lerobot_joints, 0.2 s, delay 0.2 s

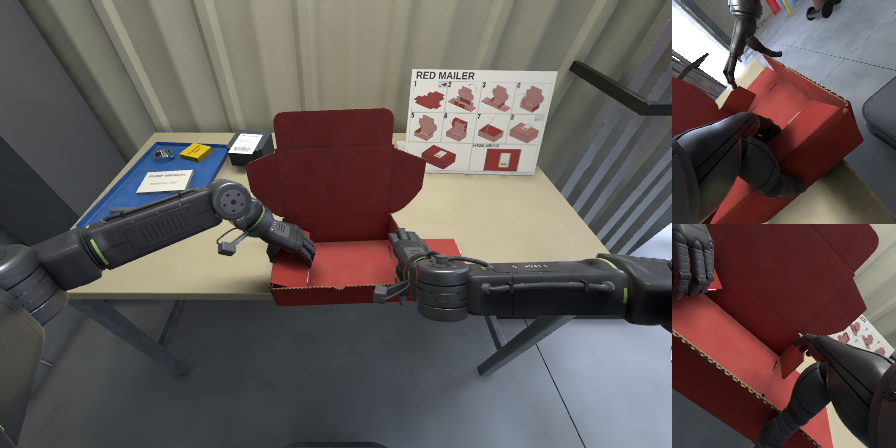R joints 73 50 -99 135 17 -81 93, 453 -125 854, 21 1 -98, 98 3 21, 81, tips 13 -31 89, 18 110 90, 3 110 91, -10 111 88, -26 104 71. L joints 67 44 -80 96 98 -59 -47, 488 102 826, 0 3 -100, 0 100 3, 56, tips 13 -8 104, 18 -79 104, 4 -75 105, -11 -79 102, -23 -76 91. Torso joints 667. Base. Head 0 47. Camera 133 0 1337, 68 0 -73, 0 -100 0
{"right_j1.pos": 72.5, "right_j2.pos": 50.1, "right_j3.pos": -98.8, "right_j4.pos": 134.5, "right_j5.pos": 16.7, "right_j6.pos": -81.2, "right_j7.pos": 92.5, "right_grip.pos": 100, "right_thumb_x.pos": 13.2, "right_thumb_y.pos": -31.3, "right_thumb_z.pos": 88.9, "right_index_x.pos": 17.9, "right_index_y.pos": 110.2, "right_index_z.pos": 89.6, "right_middle_x.pos": 3.3, "right_middle_y.pos": 110.4, "right_middle_z.pos": 90.7, "right_ring_x.pos": -10.4, "right_ring_y.pos": 111.3, "right_ring_z.pos": 87.8, "right_little_x.pos": -25.6, "right_little_y.pos": 104.5, "right_little_z.pos": 70.8, "left_j1.pos": 66.9, "left_j2.pos": 43.7, "left_j3.pos": -79.8, "left_j4.pos": 95.7, "left_j5.pos": 97.9, "left_j6.pos": -59.2, "left_j7.pos": -47.2, "left_grip.pos": 69, "left_thumb_x.pos": 12.6, "left_thumb_y.pos": -8.2, "left_thumb_z.pos": 104.4, "left_index_x.pos": 17.7, "left_index_y.pos": -78.9, "left_index_z.pos": 104.4, "left_middle_x.pos": 3.6, "left_middle_y.pos": -74.7, "left_middle_z.pos": 105.0, "left_ring_x.pos": -11.0, "left_ring_y.pos": -78.8, "left_ring_z.pos": 102.0, "left_little_x.pos": -23.3, "left_little_y.pos": -76.2, "left_little_z.pos": 90.8, "t1.pos": 667.1, "forward.pos": 0.0, "left.pos": 0.0, "turn_left.pos": 0.0, "pan.pos": 0.1, "tilt.pos": 47.1}

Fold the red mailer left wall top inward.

{"right_j1.pos": 80.2, "right_j2.pos": 50.0, "right_j3.pos": -109.4, "right_j4.pos": 137.7, "right_j5.pos": 15.1, "right_j6.pos": -81.3, "right_j7.pos": 99.6, "right_grip.pos": 100, "right_thumb_x.pos": 13.0, "right_thumb_y.pos": -31.3, "right_thumb_z.pos": 88.8, "right_index_x.pos": 17.9, "right_index_y.pos": 110.2, "right_index_z.pos": 89.5, "right_middle_x.pos": 3.9, "right_middle_y.pos": 109.9, "right_middle_z.pos": 90.9, "right_ring_x.pos": -10.2, "right_ring_y.pos": 110.8, "right_ring_z.pos": 87.8, "right_little_x.pos": -25.9, "right_little_y.pos": 105.2, "right_little_z.pos": 69.6, "left_j1.pos": 66.2, "left_j2.pos": 45.3, "left_j3.pos": -79.7, "left_j4.pos": 98.8, "left_j5.pos": 99.0, "left_j6.pos": -59.9, "left_j7.pos": -50.0, "left_grip.pos": 51, "left_thumb_x.pos": 11.4, "left_thumb_y.pos": -47.1, "left_thumb_z.pos": 93.6, "left_index_x.pos": 18.0, "left_index_y.pos": -53.9, "left_index_z.pos": 103.4, "left_middle_x.pos": 3.7, "left_middle_y.pos": -68.5, "left_middle_z.pos": 104.5, "left_ring_x.pos": -11.0, "left_ring_y.pos": -73.2, "left_ring_z.pos": 102.5, "left_little_x.pos": -23.5, "left_little_y.pos": -74.0, "left_little_z.pos": 91.4, "t1.pos": 667.3, "forward.pos": 0.2, "left.pos": 0.0, "turn_left.pos": 0.0, "pan.pos": 0.0, "tilt.pos": 47.1}
